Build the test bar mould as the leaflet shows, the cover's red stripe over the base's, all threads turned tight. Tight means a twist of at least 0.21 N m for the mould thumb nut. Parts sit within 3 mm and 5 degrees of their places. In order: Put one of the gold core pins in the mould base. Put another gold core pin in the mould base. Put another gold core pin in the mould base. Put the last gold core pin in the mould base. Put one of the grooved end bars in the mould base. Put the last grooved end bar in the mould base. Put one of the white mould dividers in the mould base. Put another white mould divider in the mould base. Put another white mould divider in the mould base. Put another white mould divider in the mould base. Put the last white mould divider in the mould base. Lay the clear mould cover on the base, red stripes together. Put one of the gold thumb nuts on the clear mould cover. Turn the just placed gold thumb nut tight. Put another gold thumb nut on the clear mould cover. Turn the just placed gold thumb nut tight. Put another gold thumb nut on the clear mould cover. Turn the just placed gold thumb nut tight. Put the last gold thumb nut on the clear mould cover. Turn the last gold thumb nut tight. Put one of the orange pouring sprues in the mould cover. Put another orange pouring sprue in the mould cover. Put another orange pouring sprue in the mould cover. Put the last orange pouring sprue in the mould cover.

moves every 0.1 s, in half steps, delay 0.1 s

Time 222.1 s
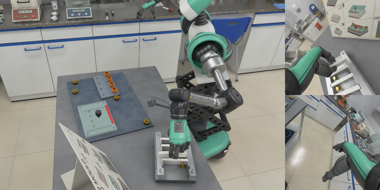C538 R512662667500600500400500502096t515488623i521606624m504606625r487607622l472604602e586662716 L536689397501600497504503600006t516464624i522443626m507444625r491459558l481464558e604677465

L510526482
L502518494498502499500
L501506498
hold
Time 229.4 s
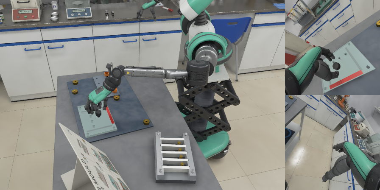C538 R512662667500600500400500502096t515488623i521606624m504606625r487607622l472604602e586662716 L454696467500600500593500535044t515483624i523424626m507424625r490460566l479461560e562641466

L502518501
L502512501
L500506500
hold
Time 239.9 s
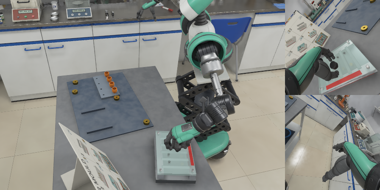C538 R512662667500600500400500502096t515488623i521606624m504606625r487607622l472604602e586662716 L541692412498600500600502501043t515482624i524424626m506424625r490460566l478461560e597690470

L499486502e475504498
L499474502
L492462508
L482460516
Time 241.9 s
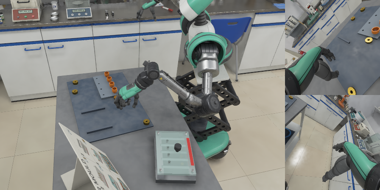C538 R512662667500600500400500502096t515488623i521606624m504606625r487607622l472604602e586662716 L485685467500600499600500506043t515482624i524424626m506424625r490460566l478461560e578682466

L423508574
L424508572501496503500
L422508571
L419508572
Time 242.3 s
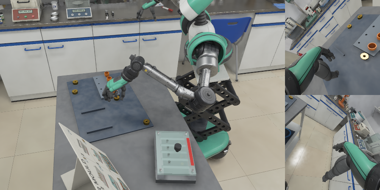C538 R512662667500600500400500502096t515488623i521606624m504606625r487607622l472604602e586662716 L470687482500600499600500508043t515482624i524424626m506424625r490460566l478461560e566675466

L418508576502498501500
L419508578
L420510579499498502500
L421510577499498502500
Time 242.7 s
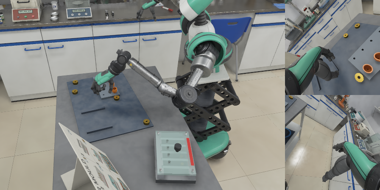C538 R512662667500600500400500502096t515488623i521606624m504606625r487607622l472604602e586662716 L454689498501600500600499509043t515482624i524424626m506424625r490460566l478461560e548680478

L420512575
L420512575499498502500
L420514575
L422514575499496502500
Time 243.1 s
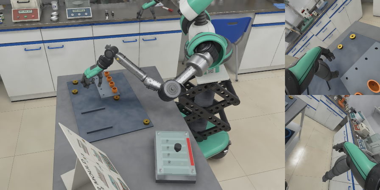C538 R512662667500600500400500502096t515488623i521606624m504606625r487607622l472604602e586662716 L438691513500600500599500511043t515482624i524424626m506424625r490460566l478461560e533679492

L421516577
L421516577
L423518574499498502500
L426520571
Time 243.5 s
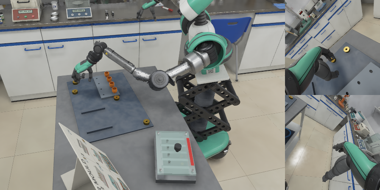C538 R512662667500600500400500502096t515488623i521606624m504606625r487607622l472604602e586662716 L423695529500600500599500512043t515482624i524424626m506424625r490460566l478461560e522674509

L437522560499498502500
L450522546499498502500
L468526528
L485528515
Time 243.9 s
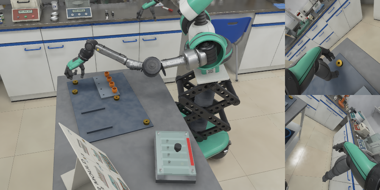C538 R512662667500600500400500502096t515488623i521606624m504606625r487607622l472604602e586662716 L411699540500600500599500514043t515482624i524424626m506424625r490460566l478461560e516666525

L495522502
L498510499500500500500
hold
hold
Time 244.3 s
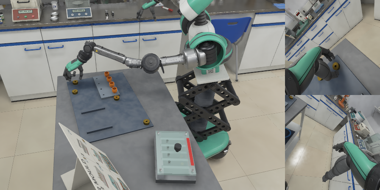C538 R512662667500600500400500502096t515488623i521606624m504606625r487607622l472604602e586662716 L410702541500600500599500514043t515482624i524424626m506424625r490460566l478461560e516666526

hold
L501510494500498500500t500497500i500502500m500501500
L501520492t500492499i500504499m500504499r500500499l501500498
L501526494t500497500i500502500m500502500r500501500l501500500
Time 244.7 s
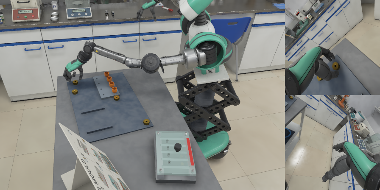C538 R512662667500600500400500502096t515488623i521606624m504606625r487607622l472604602e586662716 L410704541500600500599500514038t515479624i524426625m506426625r490460566l479461559e516667526

L501520498t500501500r500500501
L500514500r500500501l500500501
L500508500
L500504500t500501500
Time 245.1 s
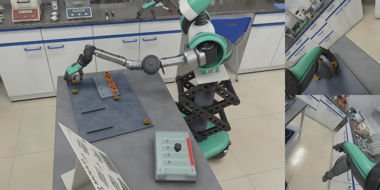C538 R512662667500600500400500502096t515488623i521606624m504606625r487607622l472604602e586662716 L410707540500600500599500514038t515479624i524427625m506426625r490460566l479461560e516669526

hold
hold
Lt500498500i500503500m500503500
Lt500492500i500505500m500508500
Lt500490500i500506500m500505500
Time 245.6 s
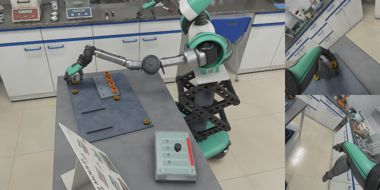C538 R512662667500600500400500502096t515488623i521606624m504606625r487607622l472604602e586662716 L410708540500600500599500514032t515477624i524429626m506430625r490460566l479461560e516669526

Lt500496500i500506500m500505500
Lt500497500i500505500m500504500
Lt501490497i499505498m500506498r500500499l500500499
Lt502478493i499509497m500510496r500500497l501500497
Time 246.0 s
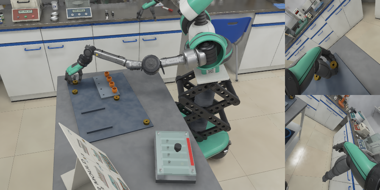C538 R512662667500600500400500502096t515488623i521606624m504606625r487607622l472604602e586662716 L410708540500600500599500514022t515472624i524435625m506434625r490460566l479461560e516669526

Lt502474490i498510496m500511494
Lt502477492m500511495r500500497l501499497
Li498511497m499512495r500500497l501500497
Lr500500497l500500498
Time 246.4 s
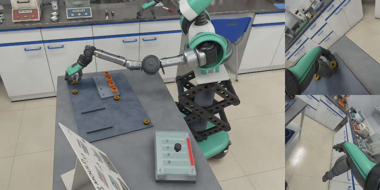C538 R512662667500600500400500502096t515488623i521606624m504606625r487607622l472604602e586662716 L410708540500600500599500514020t516469624i523435625m506434625r490460562l479461556e516669526

Lt501481494i499509498m500511497r500500497l500500498
Lt500487496i500506498m500508497r500500497l500500498
Lt500488497m500507498l500499498
Ll502502503
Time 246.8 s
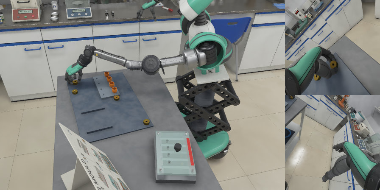C538 R512662667500600500400500502096t515488623i521606624m504606625r487607622l472604602e586662716 L410708540500600500599500514020t516470624i524436625m506435625r490460559l479461553e516669526

Li499505499r500499499l502502503
Ll502502503
Ll502502503
hold
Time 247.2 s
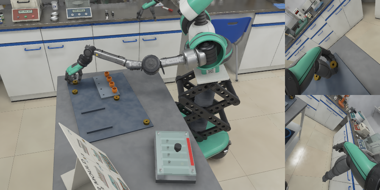C538 R512662667500600500400500502096t515488623i521606624m504606625r487607622l472604602e586662716 L410708540500600500599500514020t516470624i524435625m506434625r491459558l481464558e516669526

hold
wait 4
Le501496492
Le500488485
Le499482482
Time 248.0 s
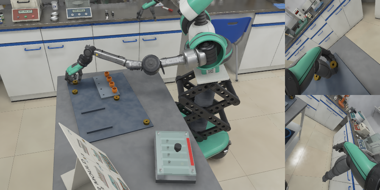C538 R512662667500600500400500502096t515488623i521606624m504606625r487607622l472604602e586662716 L410708541500600500599500514020t515470624i524435625m506434625r491459558l481464558e516668524

Le501476483
Le500476485
Le499476487
L500498500e499476491
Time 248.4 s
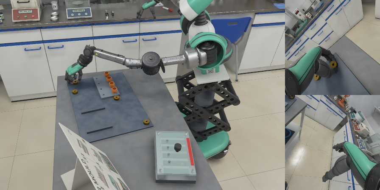C538 R512662667500600500400500502096t515488623i521606624m504606625r487607622l472604602e586662716 L410708541500600500599500514020t515470624i524435625m506434625r491459558l481464558e516663521

Le499474491
Le501474494
Le501474494
Le502474496
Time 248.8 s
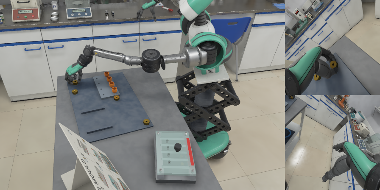C538 R512662667500600500400500502096t515488623i521606624m504606625r487607622l472604602e586662716 L410708541500600500599500514020t515470624i524435625m506434625r491459558l481464558e516659520

Le500474500
Le499472502
Le500472504
hold
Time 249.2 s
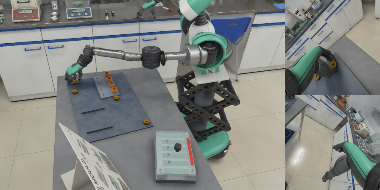C538 R512662667500600500400500502096t515488623i521606624m504606625r487607622l472604602e586662716 L410708541500600500599500514020t515470624i524435625m506434625r491459558l481464558e516652520

hold
L500498500
L500498500
L500498500499500502500
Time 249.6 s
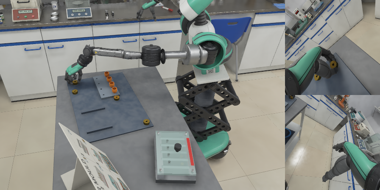C538 R512662667500600500400500502096t515488623i521606624m504606625r487607622l472604602e586662716 L410708540500600500599500514020t515470624i524435625m506434625r491459558l481464558e516652521

hold
hold
L503488497e502486496
L507478494500498500500
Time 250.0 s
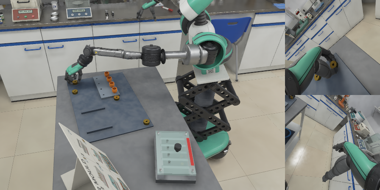C538 R512662667500600500400500502096t515488623i521606624m504606625r487607622l472604602e586662716 L410707540500600499599500514020t515470624i524435625m506434625r491459558l481464558e516651520

L518470484500496500500
L532474470501492498500
L550474454500488500500
L564476442500486500500
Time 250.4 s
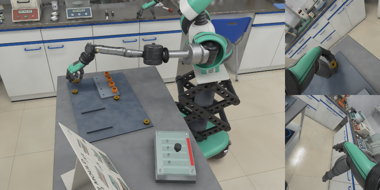C538 R512662667500600500400500502096t515488623i521606624m504606625r487607622l472604602e586662716 L416702535500600499598501520020t515470624i524435625m506434625r491459558l481464558e519645509

L574476434500484500500e552460405
L580476430501484498500e558468410
L581478428501482498500e562478416
L581480428501482498500e565482424
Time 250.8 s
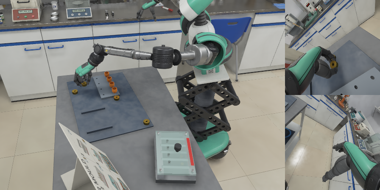C538 R512662667500600500400500502096t515488623i521606624m504606625r487607622l472604602e586663716 L429698523499600499596501529020t515470624i524435625m506434625r491459558l481464558e527639494

L582484426501482498500
L582482426501482498500
L582482426499482497500
L582484426499482497500
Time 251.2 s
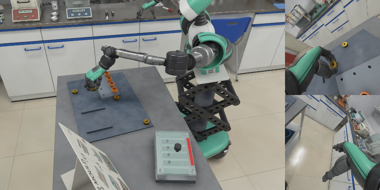C538 R512662667500600500400500502096t515488623i521606624m504606625r487607622l472604602e586662716 L447694506499600500590501543020t515470624i524435625m506434625r491459558l481464558e545638476

L582486426501482498500
L582486426501482498500e582516455
L582486426499482497500e580522460
L582486426499482497500
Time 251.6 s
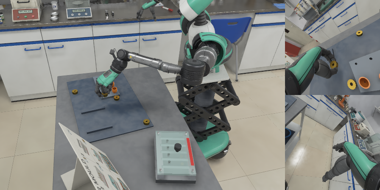C538 R512662667500600500400500502096t515488623i521606624m504606625r487607622l472604602e586662716 L463692492499600500584501554020t515470624i524435625m506434625r491459558l481464558e561642466

L582488424499482497500
L581488424501482498500
L581490424501482498500
L582490424499482497500
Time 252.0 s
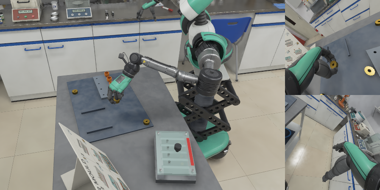C538 R512662667500600500400500502096t515488623i521606624m504606625r487607622l472604602e586662716 L479690477499600500577500564020t515470624i524435625m506434625r491459558l481464558e578651460

L582490424499482497500
L582490424499480497500e573556503
L582492424501480498500e566558509
L582492424501482498500
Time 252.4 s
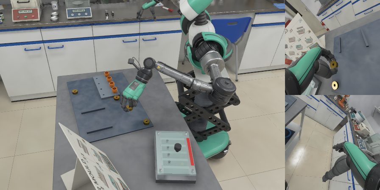C538 R512662667500600500400500502096t515488623i521606624m504606625r487607622l472604602e586662716 L495688462499600500568500573020t515470624i524435625m506434625r491459558l481464558e593663461

L583494423499482497500
L582496424499482497500
L582498426499482497500e551542522
L579500427498482499500
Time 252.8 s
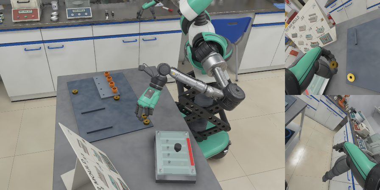C538 R512662667500600500400500502096t515488623i521606624m504606625r487607622l472604602e586662716 L512687446500600500559500581020t515470624i524435625m506434625r491459558l481464558e605672464

L568504438500484500500
L554512449501488498500
L533518468499492497500
L518524484498496499500
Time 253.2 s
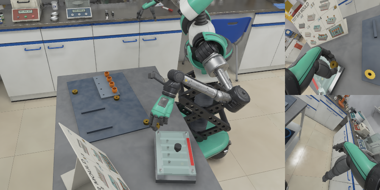C538 R513662667500600500400500502096t515488623i521606624m504606625r487607622l472604602e586662716 L522689436500600501552499586020t515470624i524435625m506434625r491459558l481464558e611676467

L507518494
hold
hold
hold
L500502500499498497500
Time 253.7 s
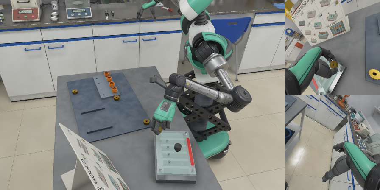C538 R512662667500600500400500502096t515488623i521606624m504606625r487607622l472604602e586662716 L524692435500600500551500586020t515470624i524435625m506434625r491459558l481464558e614677469

L500506500
L500508500
L500508500
L501508503
